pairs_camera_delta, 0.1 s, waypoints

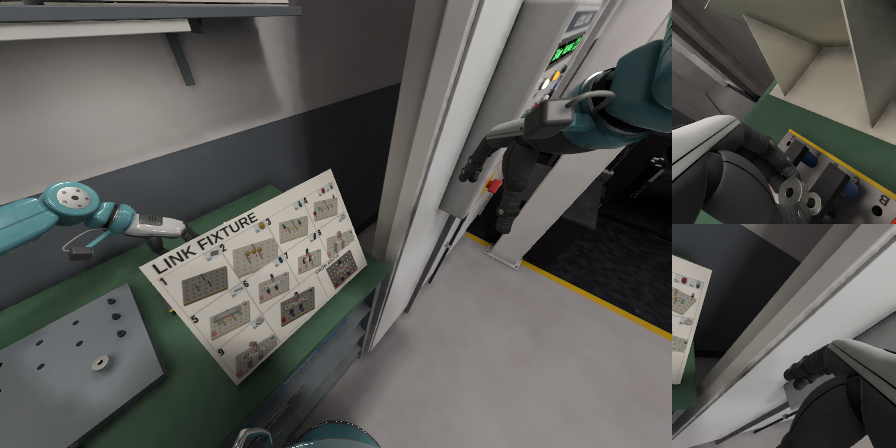R 218 -40 330, 0 72 69, 3 -69 72, 96, tips 15 -12 123, 21 106 124, 4 106 125. L -385 78 568, 0 72 69, -87 35 -36, 21, tips 15 -29 124, 24 -65 125, 6 -64 126. Base. Camera 557, 0 -72 -69

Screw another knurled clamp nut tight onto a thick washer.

R: position x=+0 y=+0 z=+0 thumb thumb_x=+0 thumb_y=+0 thumb_z=+0 | L: position x=+1 y=+10 z=+9 rotation rx=+0.0 ry=+0.1 rz=+0.2 grip=-14 thumb thumb_x=+1 thumb_y=-9 thumb_z=-3 index index_x=-1 index_y=+5 index_z=-1 middle middle_x=+0 middle_y=+5 middle_z=-2 | base forward=-1 left=+0 turn_left=+0.0
